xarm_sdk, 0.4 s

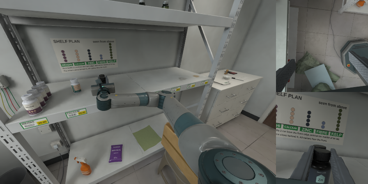R 793 -300 864, 92 -38 14, -38 -92 1, 38. L 503 551 1104, 0 0 -100, 0 -100 0, 128. Base. Head -40 28. Camera 125 -58 1107, 68 -57 -46, -64 -77 0
right.set_servo_cartesian([793.0, -300.5, 863.7, 2.3, -82.2, 155.2])
right.set_gripper_position(250)
left.set_servo_cartesian([503.4, 550.8, 1104.5, 179.9, 0.1, 0.0])
left.set_gripper_position(850)
base.move(0.0, 0.0, 0.0)
head.move(-40.1, 27.5)

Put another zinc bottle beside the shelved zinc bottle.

right.set_servo_cartesian([793.5, -300.6, 864.0, 3.5, -81.8, 153.9])
right.set_gripper_position(336)
left.set_servo_cartesian([503.3, 550.8, 1104.5, 180.0, 0.0, 0.0])
base.move(-0.1, -0.1, 0.0)
